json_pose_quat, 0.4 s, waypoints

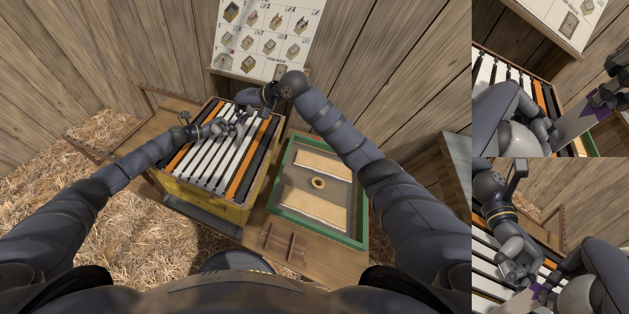R 589 -18 399, 17 15 -97, 52 83 22, 0, tips 16 41 124, 17 52 125, 6 45 63, -10 43 56, -22 42 51. L 591 -1 327, -28 -94 -21, -96 29 0, 0, tips 21 -44 80, 17 -47 124, 6 -43 75, -10 -40 66, -22 -39 60. Base. Head 0 54. Camera 123 0 807, 58 0 -81, 0 -100 0
{"right": {"position": [0.589, -0.018, 0.399], "rotation": [0.061, 0.279, 0.954, 0.096], "gripper": 0.000, "thumb": [0.016, 0.041, 0.124], "index": [0.017, 0.052, 0.125], "middle": [0.006, 0.045, 0.063], "ring": [-0.010, 0.043, 0.056], "little": [-0.022, 0.042, 0.051]}, "left": {"position": [0.591, -0.001, 0.327], "rotation": [0.504, 0.464, -0.623, 0.377], "gripper": 0.000, "thumb": [0.021, -0.044, 0.080], "index": [0.017, -0.047, 0.124], "middle": [0.006, -0.043, 0.075], "ring": [-0.010, -0.040, 0.066], "little": [-0.022, -0.039, 0.060]}, "base": [0.000, 0.000, 0.000], "head": [0.001, 0.948]}

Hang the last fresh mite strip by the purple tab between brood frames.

{"right": {"position": [0.588, -0.018, 0.351], "rotation": [0.060, 0.251, 0.961, 0.098], "thumb": [0.021, 0.062, 0.115], "index": [0.021, 0.033, 0.117], "ring": [-0.010, 0.043, 0.055]}, "left": {"position": [0.592, 0.002, 0.327]}, "base": [0.000, 0.000, -0.001]}
